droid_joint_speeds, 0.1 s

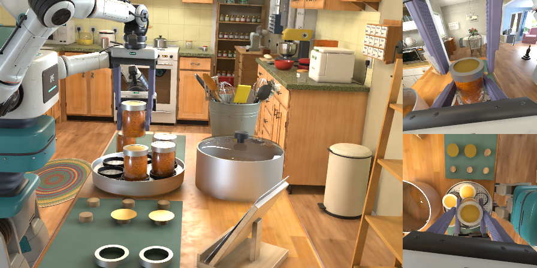R joints 146 18 -122 93 142 -83 155, 406 -82 263, 0 0 -100, -99 16 0, 87. L joints 100 38 -104 113 -30 18 -60, 406 -105 201, 0 -94 -34, -100 0 0, 71. Torso joints 388. Camera 496 -1515 561, 8 96 -26, 100 -7 5

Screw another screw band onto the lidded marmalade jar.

[-0.19, 0.10, 0.27, 0.00, -0.22, -0.14, -1.35, 0.32, 0.00, 0.01, 0.00, 0.01, 0.00, 0.00, 0.00, 0.52, 0.000]
